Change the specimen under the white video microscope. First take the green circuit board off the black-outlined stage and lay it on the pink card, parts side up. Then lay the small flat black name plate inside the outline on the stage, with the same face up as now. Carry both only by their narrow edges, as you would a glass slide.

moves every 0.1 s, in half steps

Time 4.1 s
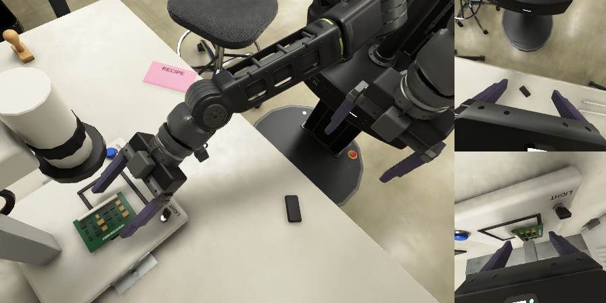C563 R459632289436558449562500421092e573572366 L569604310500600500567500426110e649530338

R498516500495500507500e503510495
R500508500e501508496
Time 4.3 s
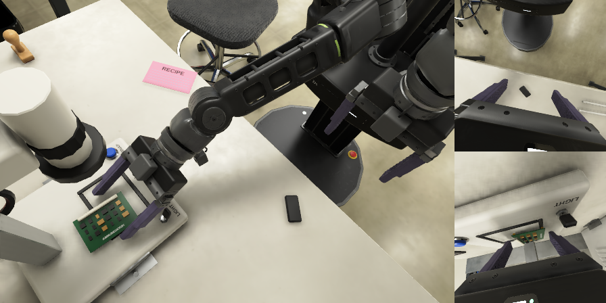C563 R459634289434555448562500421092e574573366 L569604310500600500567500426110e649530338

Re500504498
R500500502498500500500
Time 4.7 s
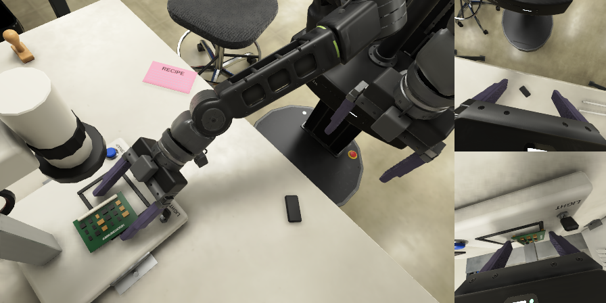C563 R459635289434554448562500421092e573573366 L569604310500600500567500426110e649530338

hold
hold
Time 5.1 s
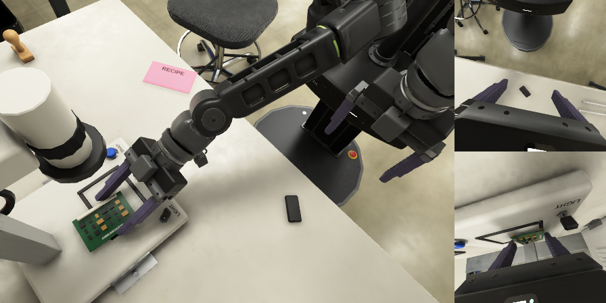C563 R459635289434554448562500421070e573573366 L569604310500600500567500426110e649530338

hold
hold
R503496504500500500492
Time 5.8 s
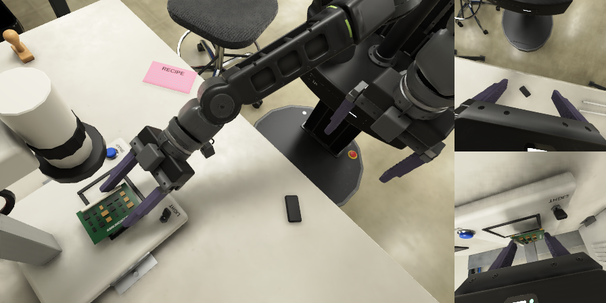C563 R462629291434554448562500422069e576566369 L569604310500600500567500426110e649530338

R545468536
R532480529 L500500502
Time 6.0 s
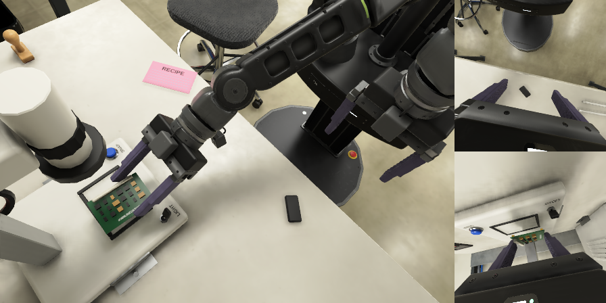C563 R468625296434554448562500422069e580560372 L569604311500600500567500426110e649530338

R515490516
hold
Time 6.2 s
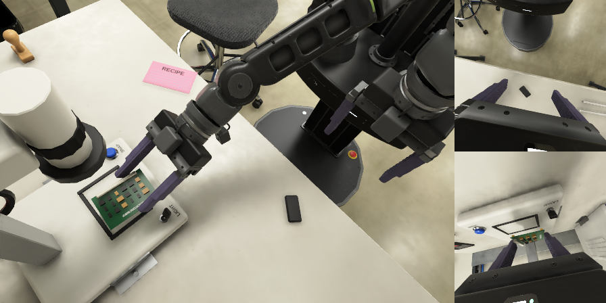C563 R469624297434554448562500421069e582559373 L569604310500600500567500426110e648530338

hold
R501498504
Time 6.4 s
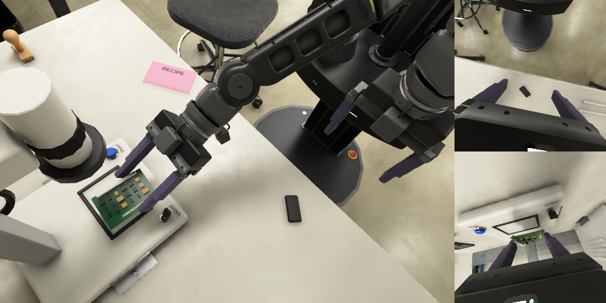C563 R469624297434555448562500421069e582559373 L569604310500600500567500426110e648530338

hold
hold
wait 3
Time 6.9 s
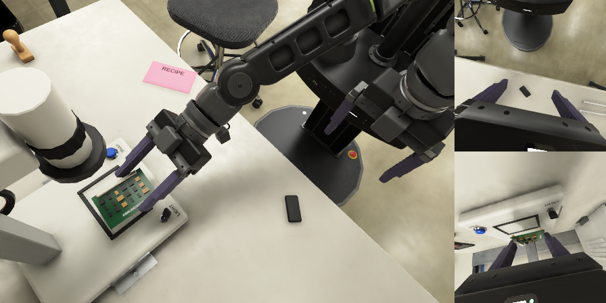C563 R469624297434555448562500421069e582558373 L569604310500600500567500426110e648530338

R502498500
hold
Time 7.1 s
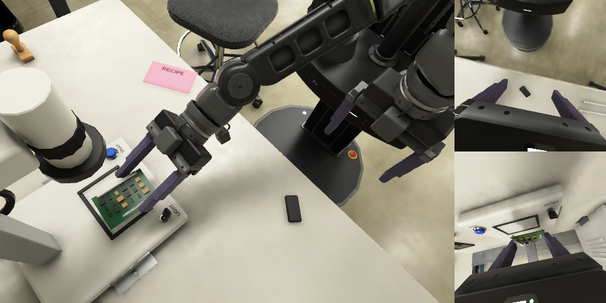C563 R469624297434555448562500421069e583559373 L569604310500600500567500426110e648530338

hold
hold
R515490516 L498502500496504503472
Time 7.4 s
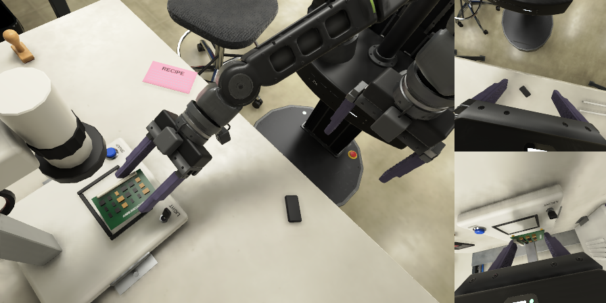C563 R469624297434554448562500421069e583559373 L569604310500600500567500426110e648530338

R532484529 L495506497493508507500
R550476550500504500500 L491512494490514514500
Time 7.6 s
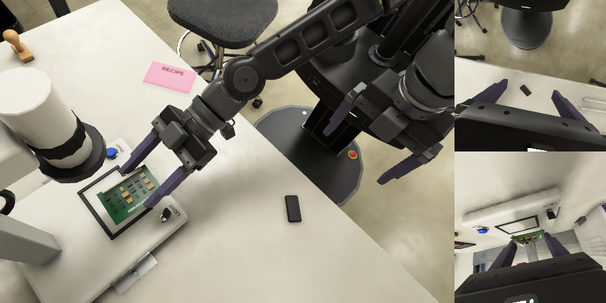C563 R473623299434554448562500422069e586556376 L568605310498600498565500424110e650530339

R558472569500508500500 L488516490487520519500
R553478588500518500500e569466544 L487518486486522521500
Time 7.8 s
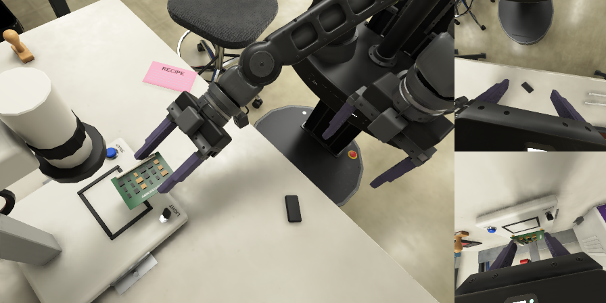C563 R479619306433554449560499420069e593551380 L567607309491599494559500419099e653530339

R537488601502528500500e577490530 L485520486486522521500
R517496603502534500500e587536496 L483522487486522523500
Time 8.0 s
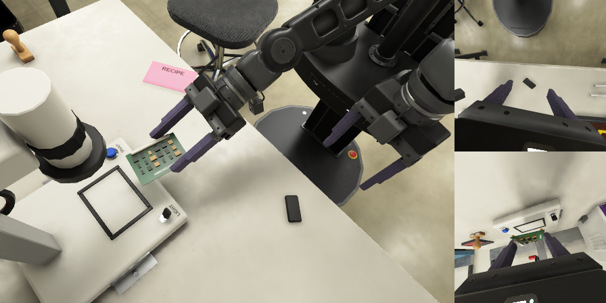C563 R484618317428554456552500414069e601549385 L565609307483598490552500414082e657530339

R501500602500538500500e588570471 L483520487486522525500
R496500598500540502500e573578468 L487520486488522525500
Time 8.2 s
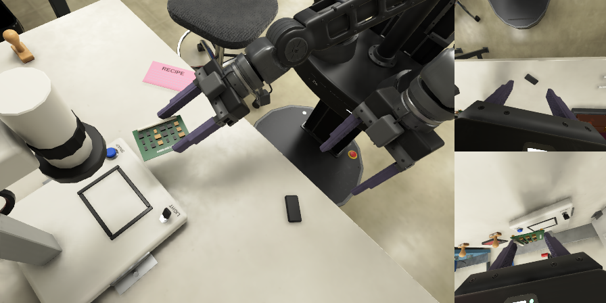C563 R484618328423555466540499408069e610555382 L563612305473595487544500410082e661531340

R494500599500540502500e556572473 L487520486488522525500
R494502599500540500500e540564476 L485520486490522524500
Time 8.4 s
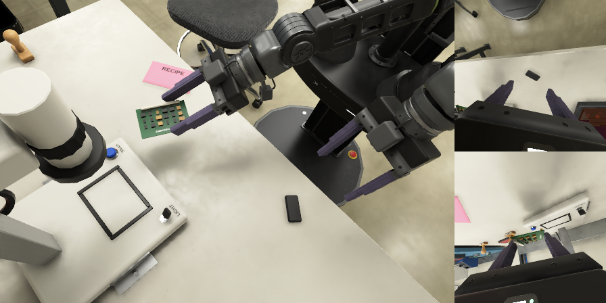C563 R484618338419554478526500403069e617562380 L562614303463592486536500407082e665531340

R494502599502540500500e529552480 L486520488493522526500
R494500599502540500500e516534487 L486522488493522526500
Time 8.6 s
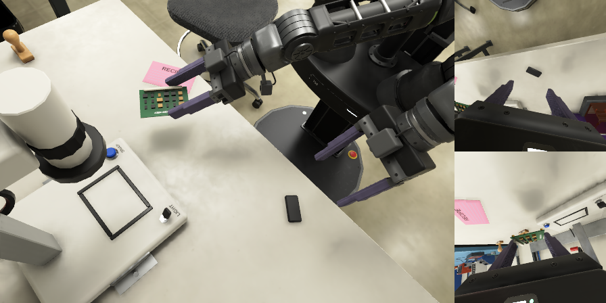C563 R483619348417555490512500401069e620567378 L560617302453587487528500404082e667531340

R494502599500538500500e505516495 L486524488495522525500
R495508594500536502500e499508496 L486530490497522525500
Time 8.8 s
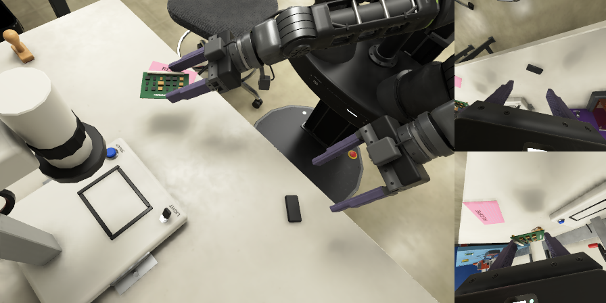C563 R483619359416555501498499400069e620568378 L558620300444582489519500402082e668532339

R497514592500534502500e495508493 L486534490496520523500
R497522580502526502500e495504493 L486538490495514519500
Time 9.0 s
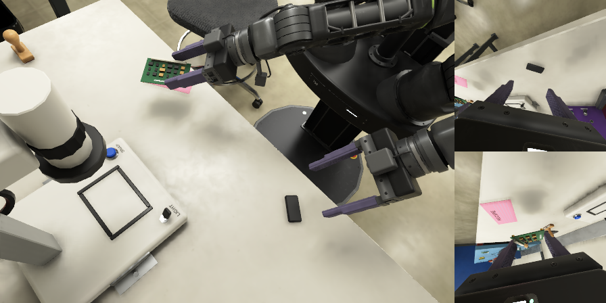C563 R482620368417554512485499401069e620569378 L557624299436577493512501401082e667532338

R498532564502518500500e489498494 L488544492498510513500
R500536553500512500500e489496496 L489546494500508510500
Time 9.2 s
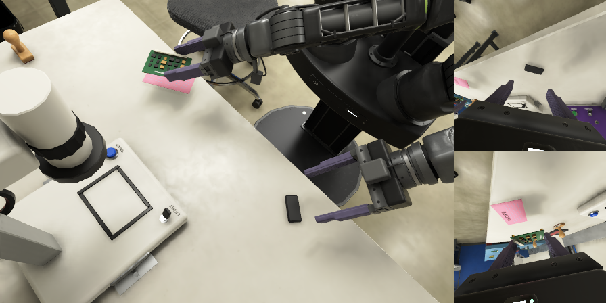C563 R482623374418554517480500402069e619568377 L556627298433574494509500400082e662532337

R501536547500510500500e489494498 L489544496498508509500
R501534538e487492498 L491538498
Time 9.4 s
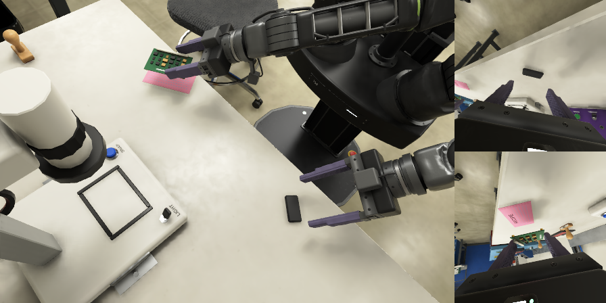C563 R482628380419554521475500403069e618568377 L554634297430571497505500400082e656531336

R501530526e492490499 L492528501
R501518516e492492501 L495516505
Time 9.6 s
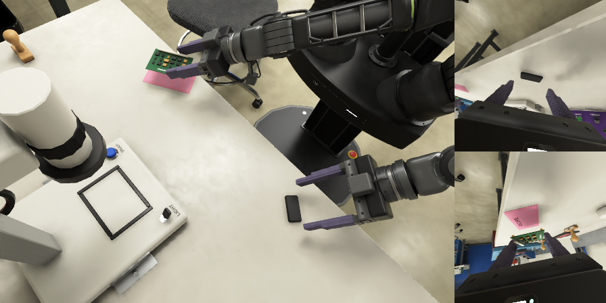C563 R482631383419554522474500403069e616567377 L553637296430571497505500400082e652532334

R501508508e496494501 L499506504
hold
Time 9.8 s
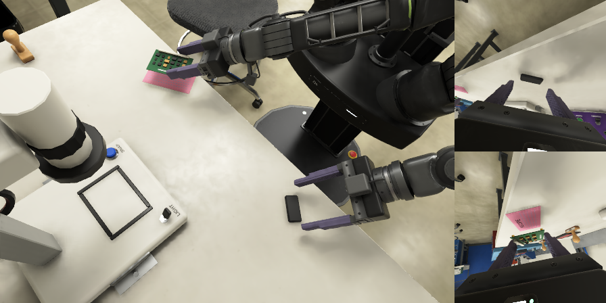C563 R482633384419554522474500403069e616566377 L553639297430571497504500400082e651532334

hold
hold
hold
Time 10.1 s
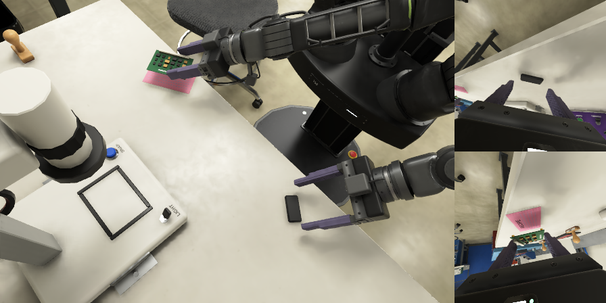C563 R482633384419554522474500403069e616566377 L553639297430571497504500400082e651532334

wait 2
L501496504
hold
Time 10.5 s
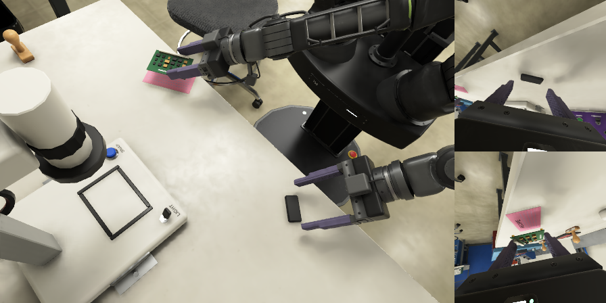C563 R482633384419554522474500403069e616566377 L553638297430571497504500400082e651532334

hold
R500516502 L491514504
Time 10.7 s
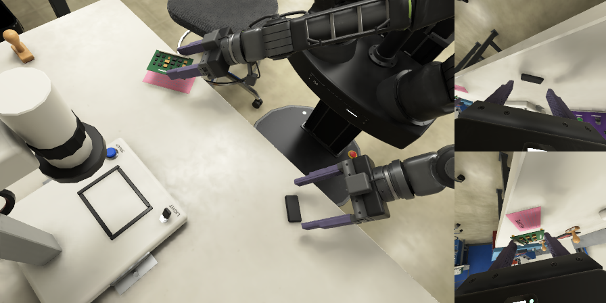C563 R482633384419554522474500403069e616566377 L553638297430571497504500400082e651532334

R500536502 L482528503
R498542502 L486528501
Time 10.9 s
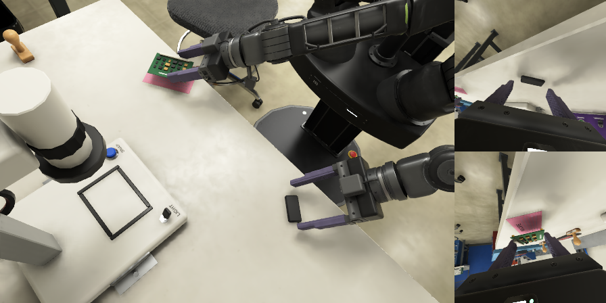C563 R482637384419554522474500403069e615568375 L551642297430571497504500400082e647532333

R496540503 L492520501
R496526503
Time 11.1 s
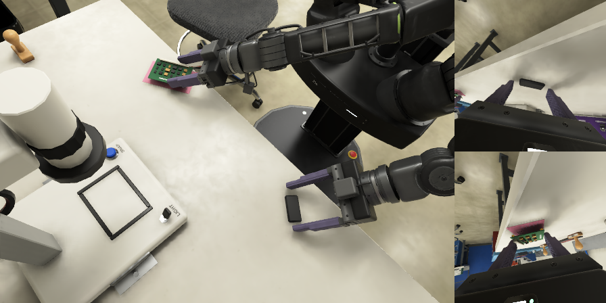C563 R482642384419554522474500403069e614570373 L550644297430571497504500400082e644533332

R499514504 L500502502
hold
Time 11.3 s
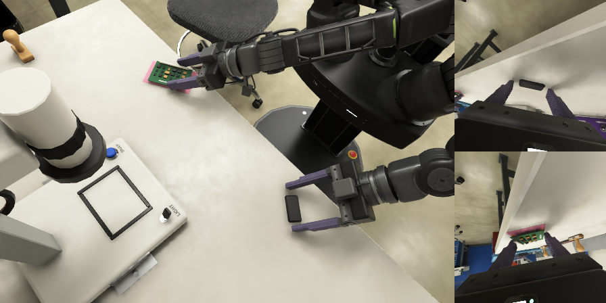C563 R481643384419554522474500403069e613571373 L550645297430571497504500400082e644533332

R500500502
hold
R500498502500500500523 L500498502500500500470
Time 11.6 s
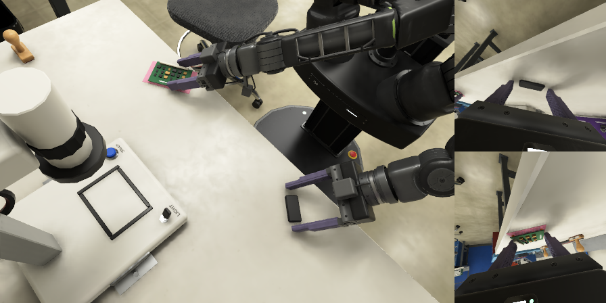C563 R481644384419554522474500403069e613571373 L550645297430571497504500400082e644533332

hold
hold
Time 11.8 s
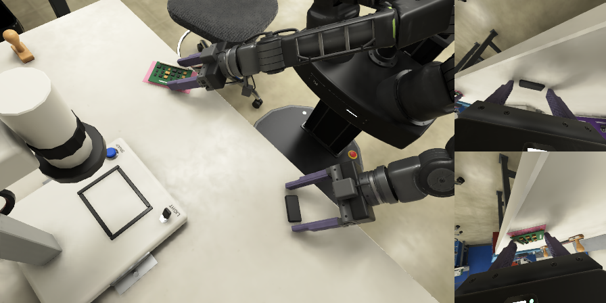C563 R481643384419554522474500403071e613571373 L550645297430571497504500400082e644533332

hold
hold
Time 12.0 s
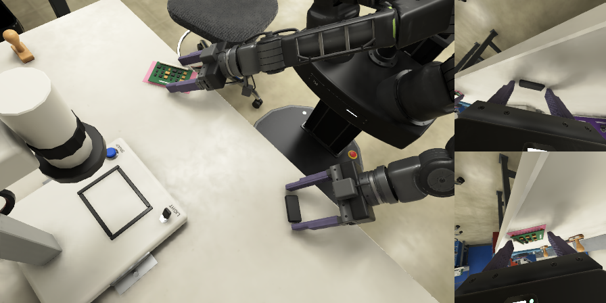C563 R481643384419554522474500403085e613571373 L550645297430571497504500400076e644533332

hold
hold
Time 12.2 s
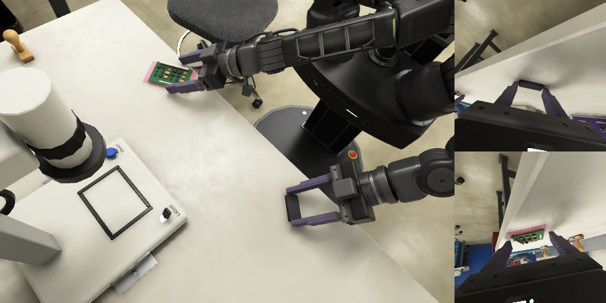C563 R481643384419554522474500403092e613571373 L550645297430571497504500400059e644533332

hold
hold
L500498502500500500493
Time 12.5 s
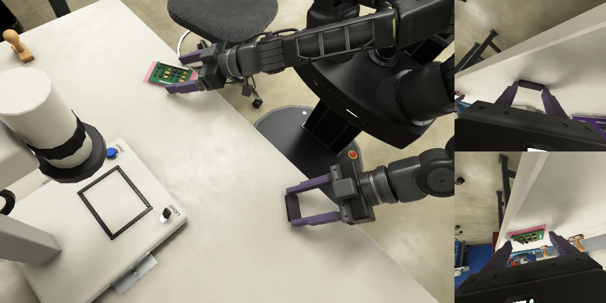C563 R481643384419554522474500403092e613571373 L550645297430571497504500400059e644533332

R506492501 L500492502
R516480497 L500480502
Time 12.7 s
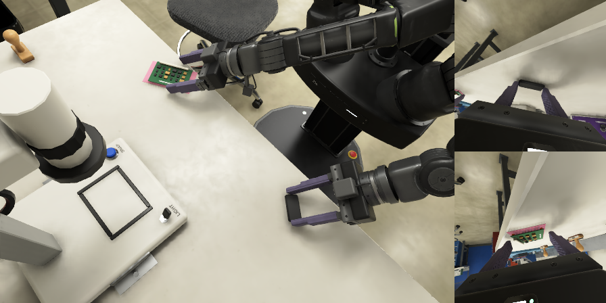C563 R482642384419554522474500403092e614571373 L550644297430571497504500400058e644533332

R528462495 L501464504
R537442493e541468543 L499450504
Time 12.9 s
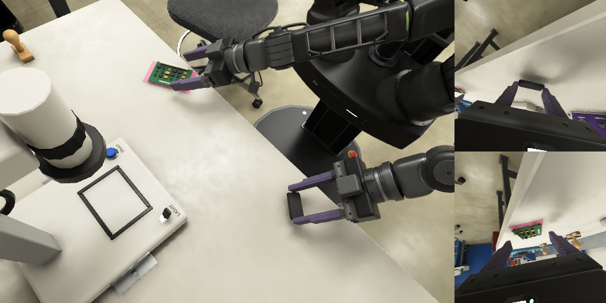C563 R486637383419554522474500403092e618569376 L550639297430571497504500400058e647532333

R539426493500500500518e537450556 L500452502
R533418494e533454557 L500462502
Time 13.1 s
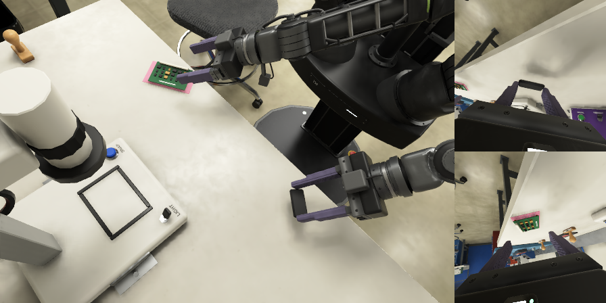C563 R490629382419554521475500403093e622564382 L550634297430571497504500400058e651532335

R524426496e525466546 L498474502
R516446499e515474536
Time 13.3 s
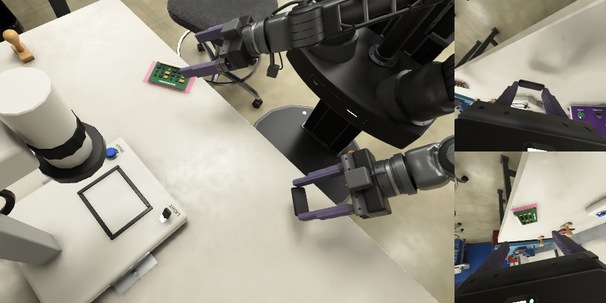C563 R492621381419555521475500403110e625559388 L550632297430571497504500400058e653531336

R510468500e506484521 L500496502
R504486501
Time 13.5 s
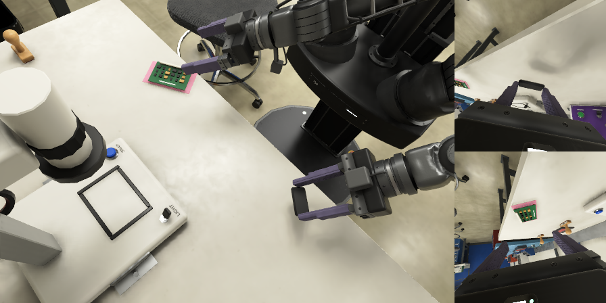C563 R493619381419555521475500403110e626557391 L550632297430571497504500400058e653531336

hold
hold
hold
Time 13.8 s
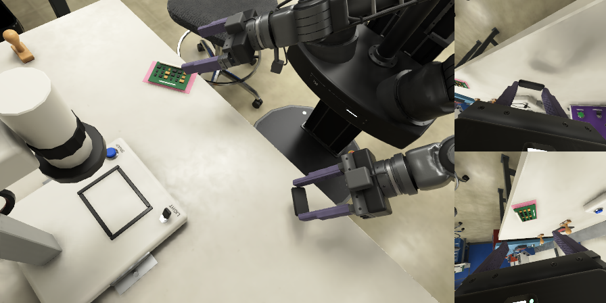C563 R493619381419554522474500403110e626557391 L550632297430571497504500400058e653531336

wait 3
R498500502
hold
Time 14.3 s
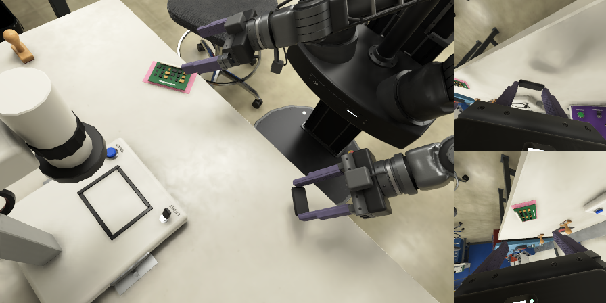C563 R493619381419554522474500403110e626557391 L550632297430571497504500400058e653531336

hold
hold
hold
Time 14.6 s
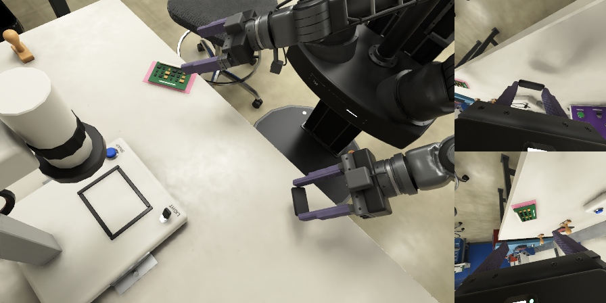C563 R493619381419554522474500403110e626557390 L550632297430571497504500400058e653531336

Le507502495
hold
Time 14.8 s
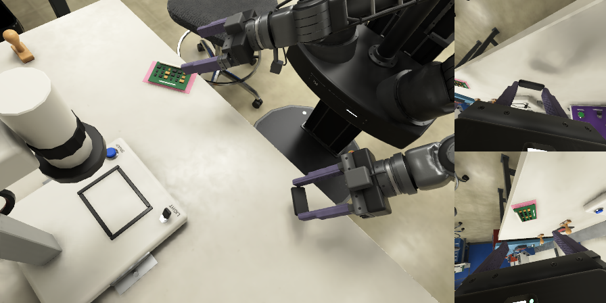C563 R493619381419554522474500403110e626557390 L550632297430571497504500400058e654531335

Le509504492
hold
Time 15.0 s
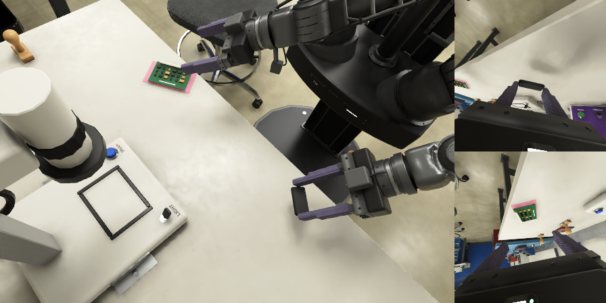C563 R493619381419554522474500403110e626557390 L550632297430571497504500400058e655532334

hold
Le507502493
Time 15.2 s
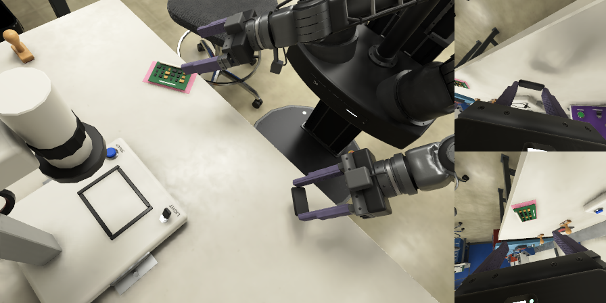C563 R493619381419554522474500403110e626557391 L550632297430571497504500400058e655532334

L498498502
L489488504500498502500
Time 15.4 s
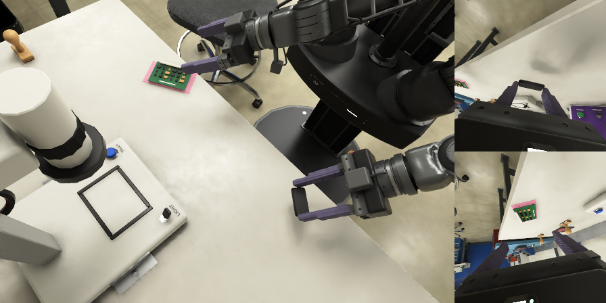C563 R493619381419554522474500403110e626557390 L549632297430571497505500400058e656532333

L471476509500496502500
L449466509498492500500
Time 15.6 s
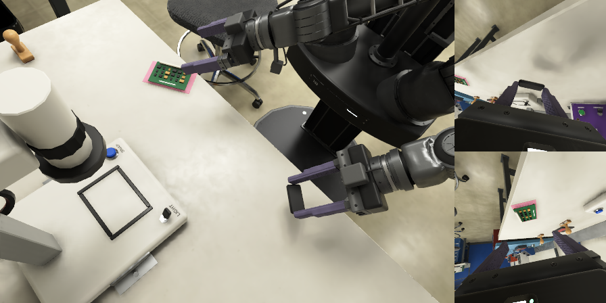C563 R493619381419554522474500403110e626557390 L545629298429571495507500400058e655532333

L425458514498490500500
L409462515500486500500
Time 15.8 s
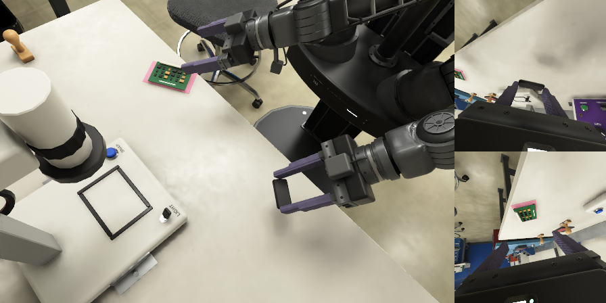C563 R493619381419554522474500403110e626557390 L536625299430571492511500401058e651532334

L402470518500484500500
L398482519500484502500
